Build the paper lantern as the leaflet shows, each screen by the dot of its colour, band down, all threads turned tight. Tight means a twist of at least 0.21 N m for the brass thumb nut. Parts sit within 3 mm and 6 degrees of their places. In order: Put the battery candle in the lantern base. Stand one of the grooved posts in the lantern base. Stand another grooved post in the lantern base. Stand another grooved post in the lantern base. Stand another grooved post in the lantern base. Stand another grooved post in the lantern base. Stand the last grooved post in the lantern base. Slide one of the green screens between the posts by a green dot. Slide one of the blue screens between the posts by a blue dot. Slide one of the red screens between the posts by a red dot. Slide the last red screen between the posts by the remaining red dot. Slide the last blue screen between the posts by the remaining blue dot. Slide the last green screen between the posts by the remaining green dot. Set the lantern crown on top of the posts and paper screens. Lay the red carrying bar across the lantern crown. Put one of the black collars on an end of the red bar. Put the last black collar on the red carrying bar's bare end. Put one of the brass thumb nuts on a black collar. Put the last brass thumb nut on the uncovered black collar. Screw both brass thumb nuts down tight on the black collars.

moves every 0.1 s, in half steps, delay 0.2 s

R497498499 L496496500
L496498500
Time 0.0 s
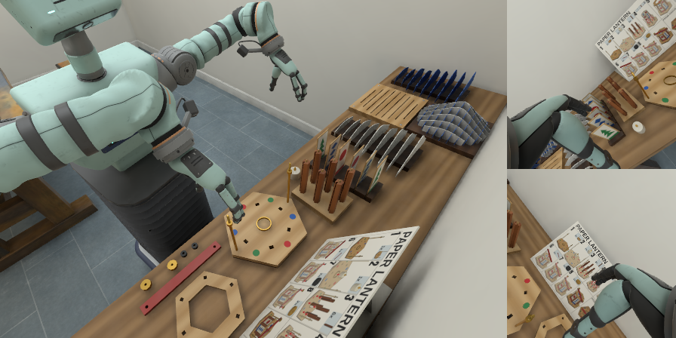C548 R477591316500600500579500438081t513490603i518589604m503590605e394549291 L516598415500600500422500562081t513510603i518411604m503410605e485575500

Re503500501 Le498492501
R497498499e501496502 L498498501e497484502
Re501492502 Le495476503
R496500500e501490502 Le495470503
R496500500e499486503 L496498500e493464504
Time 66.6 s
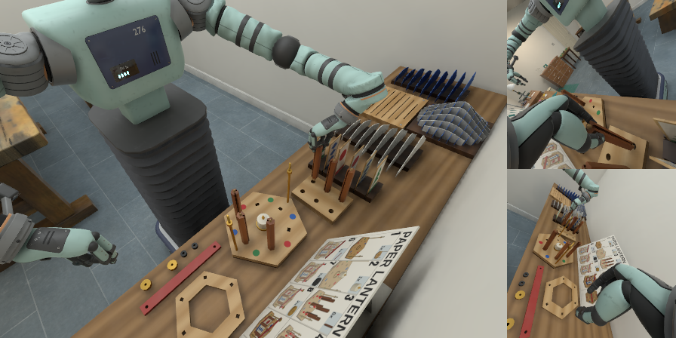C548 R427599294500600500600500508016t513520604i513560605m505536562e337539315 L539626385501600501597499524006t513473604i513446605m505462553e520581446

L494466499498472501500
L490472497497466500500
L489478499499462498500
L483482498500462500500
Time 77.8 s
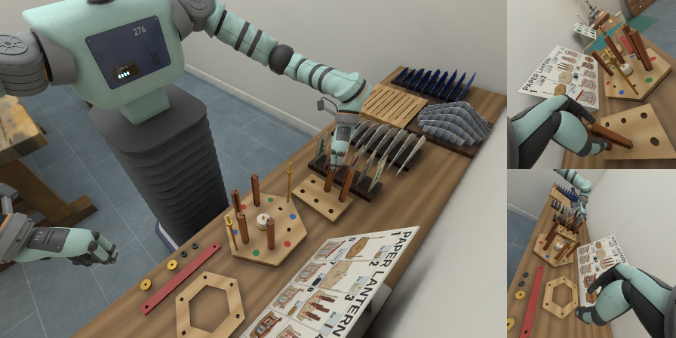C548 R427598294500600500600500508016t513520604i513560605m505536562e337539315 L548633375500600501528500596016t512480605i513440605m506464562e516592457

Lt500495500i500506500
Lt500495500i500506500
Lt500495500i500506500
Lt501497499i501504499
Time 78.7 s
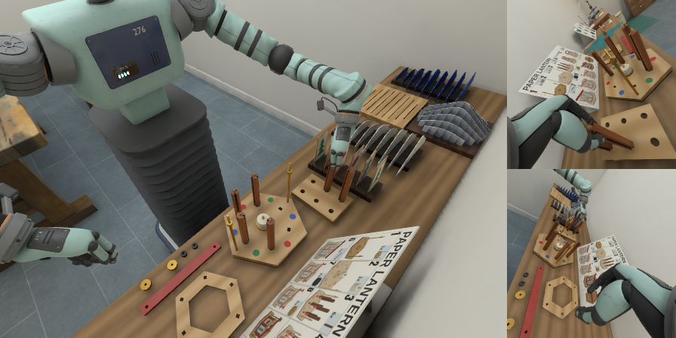C548 R427598294500600500600500508016t513520604i513560605m505536562e337539315 L548633375500600501528500596006t513474604i513448605m506463560e517592457

L500464503t501491498m500500497
L500474503
hold
Lm500500498
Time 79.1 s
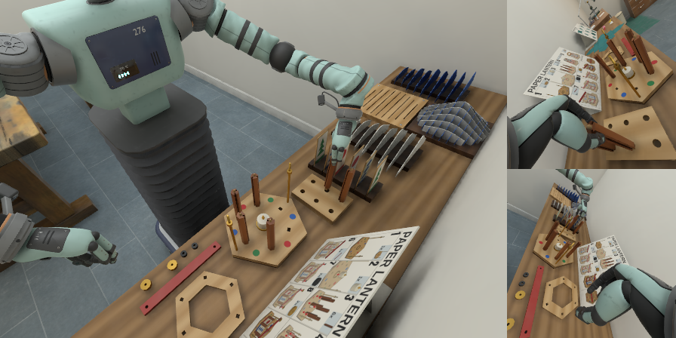C548 R427598294500600500600500508016t513520604i513560605m505536562e337539315 L548627375500600500528500596006t513474605i513447606m506463557e518589457

hold
L496494501
L485482491500494500500m500499498
L476474478499488498500
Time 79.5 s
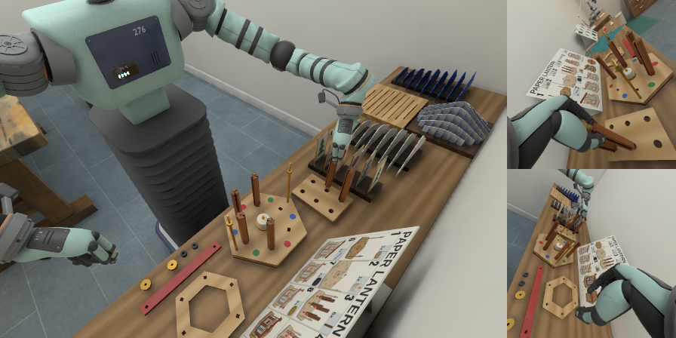C548 R427598294500600500600500508016t513520604i513560605m505536562e337539315 L548627375500600500528500596006t513474605i513447606m506463555e518589457

L455478459499480498500
L437490442498474501500
L428496434497470500500e481520466
L428496434497470500500e478520459
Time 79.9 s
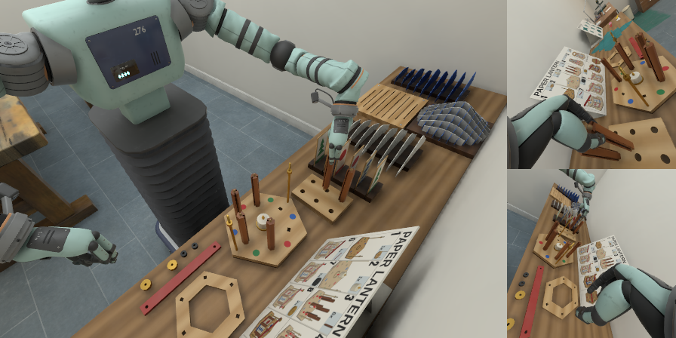C548 R427598294500600500600500508016t513520604i513560605m505536562e337539315 L541623368500600500517500599006t513474605i513447606m506462553e517590455

L430494433497468500500e479516453
L431496434497468500500e477512447
L431496437497470500500e473512442
L435498442498472501500
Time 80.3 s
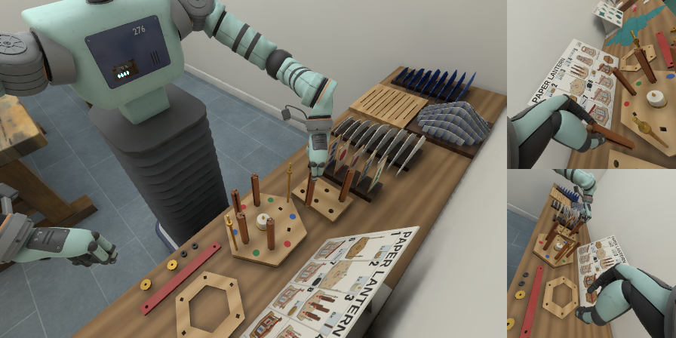C548 R426599294500600500600500508016t513520604i513560605m505536562e337539315 L526623353501600499493501600006t513474605i513447606m506462553e512594446

L456512460498480501500
L478526482499490498500
L492520496
hold
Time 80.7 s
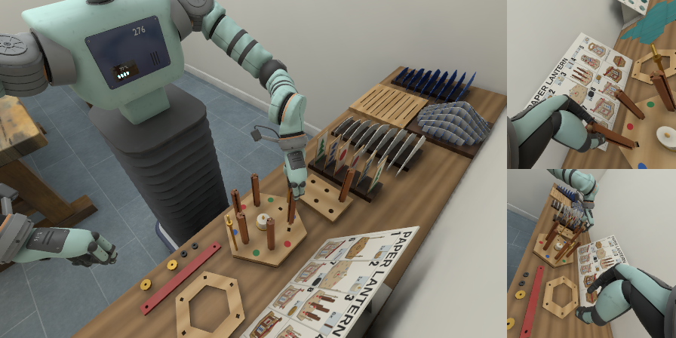C548 R426599294500600500600500508016t513520604i513560605m505536562e337539315 L514625342501600499476501597006t513474605i513447606m506462553e507597437

hold
L500496503
hold
L500500503500498503500
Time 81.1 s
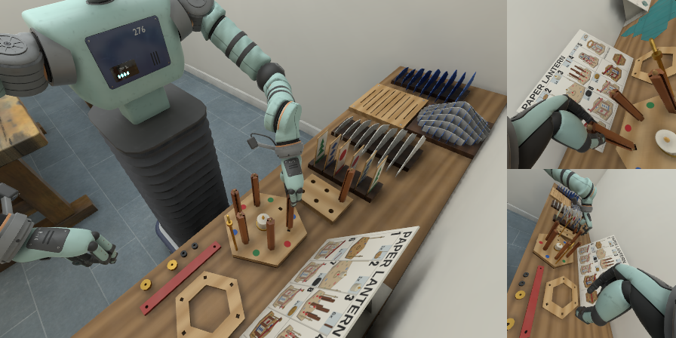C548 R427598294500600500600500508016t513520604i513560605m505536562e337539315 L514627341501600498475502597006t513474605i513447606m506462553e506597437

L501504504499498506500
L501506504
L501504504
L500508503
